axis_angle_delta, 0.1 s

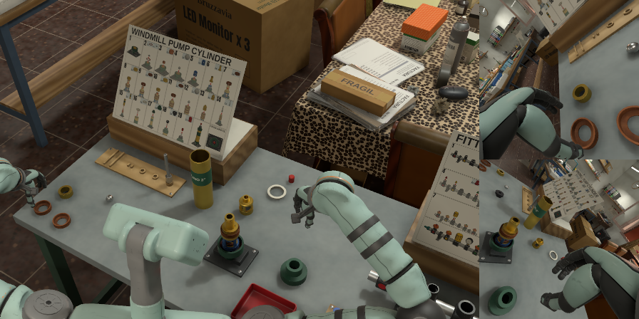R 419 -302 241, 0 0 -100, 94 35 0, 33, tips 13 17 104, 20 62 106, 5 62 105. L 588 454 65, 1 0 -100, -100 0 -1, 61, tips 13 -2 104, 20 -76 105, 5 -77 105. Base. Camera -414 -245 1214, 72 8 -69, 10 -100 -1

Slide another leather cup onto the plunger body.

right position: 0.0 0.0 0.0; gripper: 3.3; thumb: 0.0 0.0 0.0
left position: 0.0 0.0 -2.3; gripper: 6.2; thumb: 0.0 0.0 0.0; index: 0.0 -0.1 0.0; middle: 0.0 0.0 0.0
base: 0.0 0.0 0.0
